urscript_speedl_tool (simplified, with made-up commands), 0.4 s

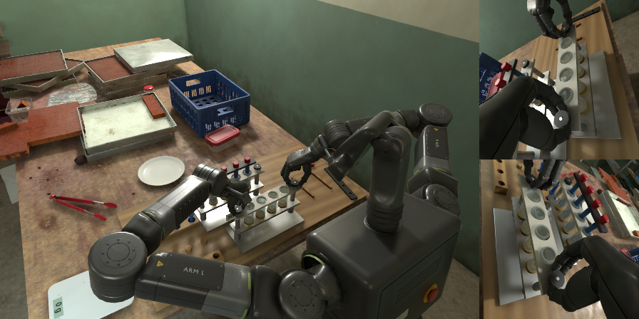R 196 718 781, 0 100 -1, -99 0 12, 22, tips 14 28 124, 23 65 125, 6 66 125, -10 41 57, -22 41 51. L -3 718 657, 0 100 0, -56 0 -83, 21, tips 15 -30 124, 23 -65 125, 6 -66 124, -10 -41 57, -22 -41 51. Base. Camera 886, 0 62 78, 100 -1 0

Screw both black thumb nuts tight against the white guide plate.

right: speedl(in_tool([-0.001, 0.000, 0.001, 0.00, 0.00, 1.56]), a=5)
right: rq_move(239)
right: set_thumb([0.001, 0.004, -0.001])
right: set_index([0.001, -0.005, -0.001])
right: set_middle([0.000, -0.006, -0.002])
right: set_ring([0.000, 0.002, 0.000])
right: set_little([0.000, 0.000, 0.000])
left: speedl(in_tool([0.001, 0.000, 0.000, 0.00, 0.00, 1.60]), a=5)
left: rq_move(240)
left: set_thumb([-0.001, 0.003, 0.001])
left: set_index([0.002, -0.003, 0.001])
left: set_middle([0.001, -0.003, 0.002])
left: set_ring([0.000, -0.003, -0.002])
left: set_little([0.000, 0.000, 0.000])
set_base([0.000, 0.000, 0.000])
